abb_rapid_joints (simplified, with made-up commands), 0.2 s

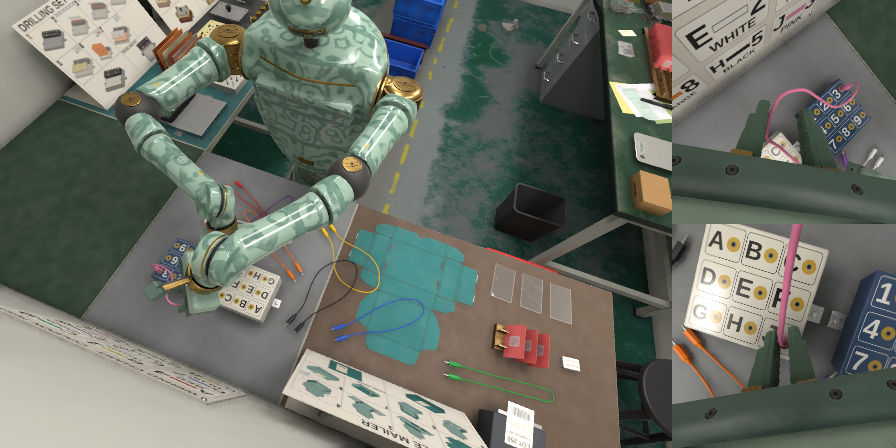R joints 104 19 -101 90 -126 75 -155, 586 -19 81, 35 19 -92, 50 -87 1, 11. L joints 108 -1 -88 32 -95 77 -41, 720 -26 222, 32 -48 -82, -78 -62 6, 30. Torso joints 256. Base. Camera 762 284 875, -44 -11 -89, -35 93 6
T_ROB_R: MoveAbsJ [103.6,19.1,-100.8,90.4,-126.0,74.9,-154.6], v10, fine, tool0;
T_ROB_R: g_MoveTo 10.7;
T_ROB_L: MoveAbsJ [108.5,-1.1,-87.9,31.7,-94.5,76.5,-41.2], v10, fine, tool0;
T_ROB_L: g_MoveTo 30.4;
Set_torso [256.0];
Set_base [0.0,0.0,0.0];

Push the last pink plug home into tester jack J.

T_ROB_R: MoveAbsJ [102.9,18.7,-101.2,89.6,-125.9,74.7,-154.9], v30, fine, tool0;
T_ROB_R: g_MoveTo 0.0;
T_ROB_L: MoveAbsJ [110.3,0.8,-88.0,34.2,-94.5,78.1,-40.4], v100, fine, tool0;
Set_base [0.2,-0.2,0.0];
